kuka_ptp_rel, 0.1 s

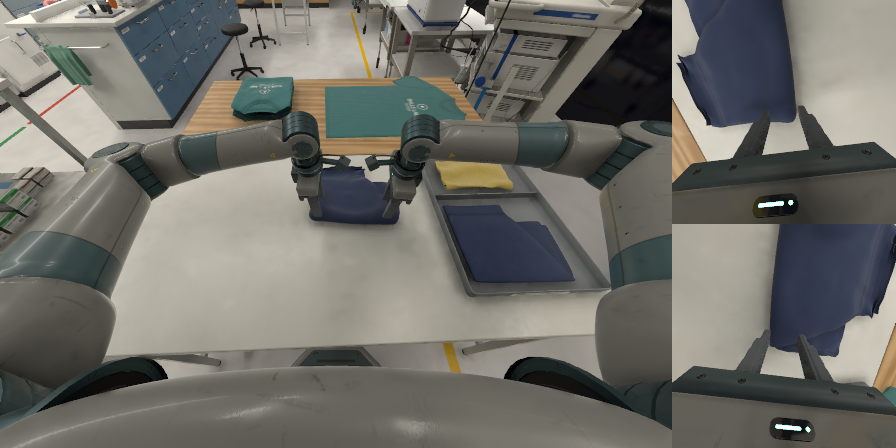R joints 85 40 -93 118 -106 82 -6, 562 -155 897, 17 4 -98, 98 -6 16, 51. L joints 75 26 -80 112 -110 93 -11, 569 52 898, 16 -7 -99, -98 7 -16, 53. Torso joints 701. Base. Head 0 54. Camera 129 -1 1415, 58 0 -82, 0 -100 0

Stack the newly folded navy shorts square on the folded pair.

R: PTP_REL {A1 -0.70, A2 0.21, A3 -0.28, A4 0.37, A5 -1.26, A6 -0.60, A7 0.13}
L: PTP_REL {A1 -0.58, A2 0.21, A3 -0.52, A4 0.52, A5 -1.34, A6 -0.45, A7 0.34}
